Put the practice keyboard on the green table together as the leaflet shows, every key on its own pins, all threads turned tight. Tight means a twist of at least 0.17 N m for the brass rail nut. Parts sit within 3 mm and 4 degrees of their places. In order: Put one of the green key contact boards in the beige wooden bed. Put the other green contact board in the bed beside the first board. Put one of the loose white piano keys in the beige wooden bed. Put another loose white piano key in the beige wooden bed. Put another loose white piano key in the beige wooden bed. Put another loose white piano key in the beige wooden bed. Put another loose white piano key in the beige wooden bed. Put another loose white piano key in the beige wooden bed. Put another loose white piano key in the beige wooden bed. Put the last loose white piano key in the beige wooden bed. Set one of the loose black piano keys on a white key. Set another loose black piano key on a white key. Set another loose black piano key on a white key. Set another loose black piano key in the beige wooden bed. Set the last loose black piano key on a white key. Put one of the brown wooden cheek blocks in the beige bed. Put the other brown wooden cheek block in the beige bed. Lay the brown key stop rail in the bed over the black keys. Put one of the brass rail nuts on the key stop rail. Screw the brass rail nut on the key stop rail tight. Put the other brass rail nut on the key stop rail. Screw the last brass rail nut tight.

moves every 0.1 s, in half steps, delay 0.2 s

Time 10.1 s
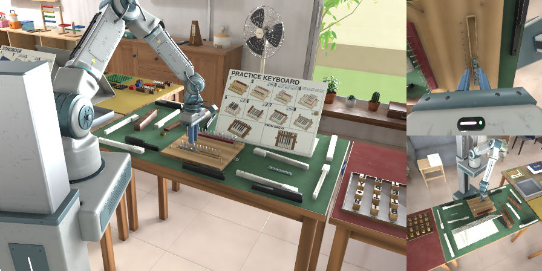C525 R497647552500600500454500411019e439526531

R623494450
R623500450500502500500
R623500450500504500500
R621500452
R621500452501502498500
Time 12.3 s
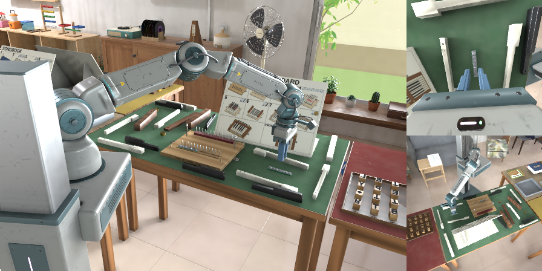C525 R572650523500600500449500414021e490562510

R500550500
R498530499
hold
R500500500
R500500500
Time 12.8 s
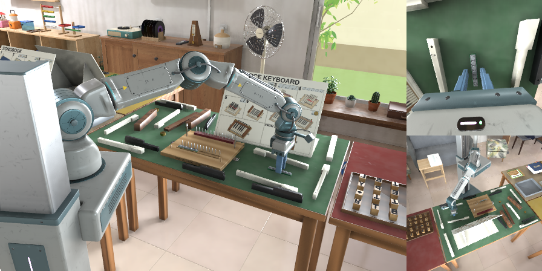C525 R572661523500600500449500414028e492568510

R500500500500498500472
hold
R500500500500500500500
hold
R500496500
R498480499
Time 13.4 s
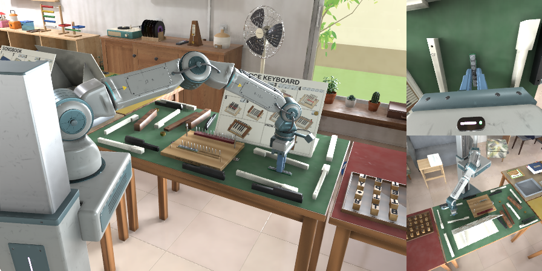C525 R572661523500600500449500414011e492568510

R496456501500494500500e488472507
R479430507500470500500e475442514
R461416514500444500500
R443432520500420500500
R432460523499404502500
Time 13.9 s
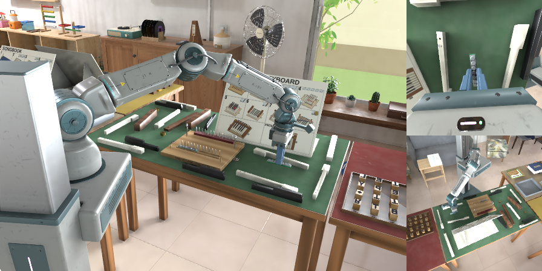C525 R568648524501600500468500405011e487556513

R429482526499396502500
R427492526499394502500
R427498526500396500500
R427500526500396500500
R429498526499396502500
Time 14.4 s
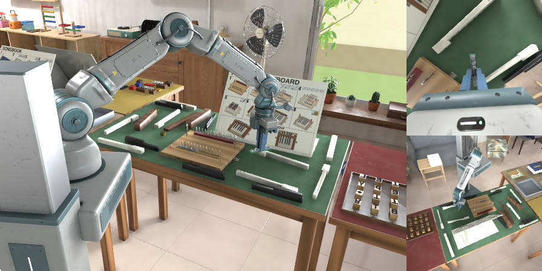C525 R550643530500600500555500416011e477538513

R429498524499396502500
R429500524500396500500e474460489
R427500524500396500500e474464489
R427500526499396502500e477466486
R429500526499396502500e482470483
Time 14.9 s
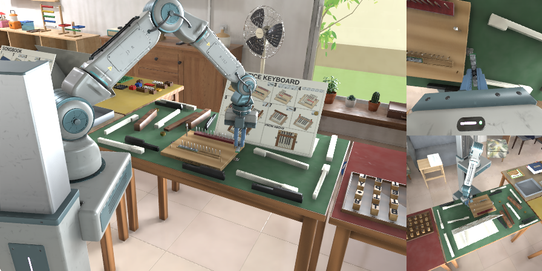C525 R531643537500600500600500495011e470526510

R434504524502402501500e486474484
R436508522502408501500
R440514521499416502500
R447522519499426502500
R464534511500448500500
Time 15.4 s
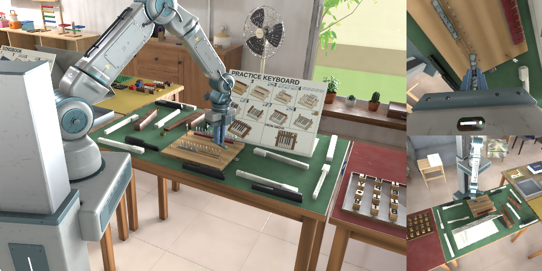C525 R512645543500600500564500577011e466521506

R480540505500472500500
R493532502500490500500
R499518502
hold
R500500500500500500500
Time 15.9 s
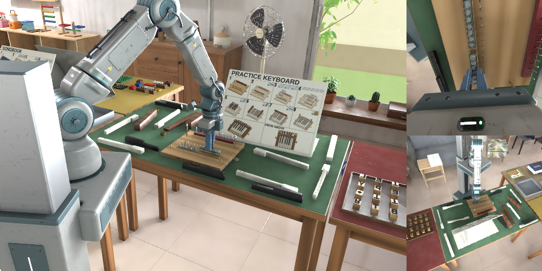C525 R508652544500600500548500588011e468524508

hold
hold
R501500498
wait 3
R499502502498498499500
R497504503492498500500
R495506503487496501500
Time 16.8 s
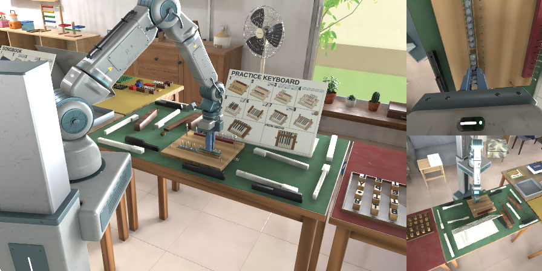C525 R508652544500600500548500588011e468524508

R497508503488498499500
R498510501490500499500
R500510500
R500510500
R500508500498500499500
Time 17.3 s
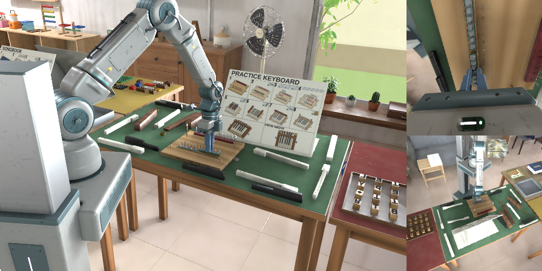C525 R508654545500600491546508588011e467527514

R498504501
R497502505
R498502508
R498502506502500501500
R499502502506500500500
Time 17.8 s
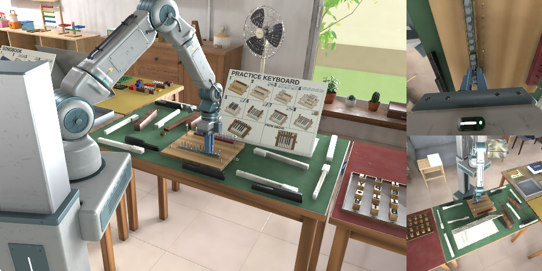C525 R507656545500599490546509588011e467528515

R500502500511500499500
R500502500511500499500
R500504500510500501500
R501504498510500501500
R501502498508500500500
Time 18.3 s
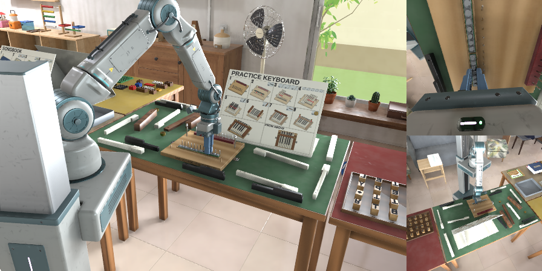C525 R507656545501600496546503589011e469527511

R502500499
hold
hold
R500500500500500500510
R500500500500500500508
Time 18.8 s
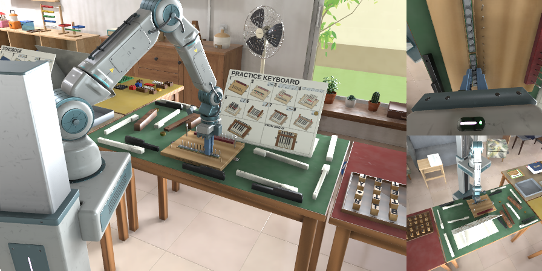C525 R507657545500600500546500589011e470527509

hold
R498488499
R496466501
R469448506
R426444513500498500500
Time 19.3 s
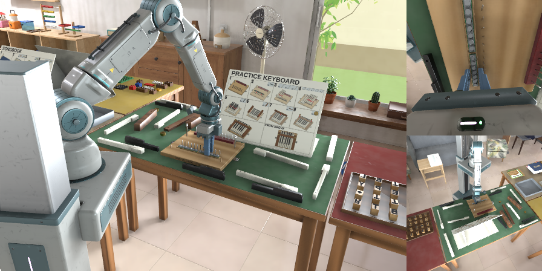C525 R507654545500600500546500589019e469525508

R390454522
R375472524
R371488525498498501500
R369496525
R369498527500498500500
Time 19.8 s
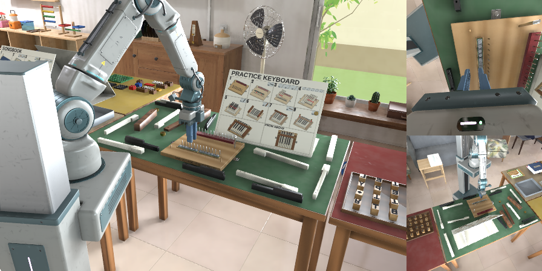C525 R484644549501600500545499589019e452513509

R369500525500498500500e425484523
R373502524499496502500e425490523
R380504523e430494522
R388504524e438496521
R397508520500498500500
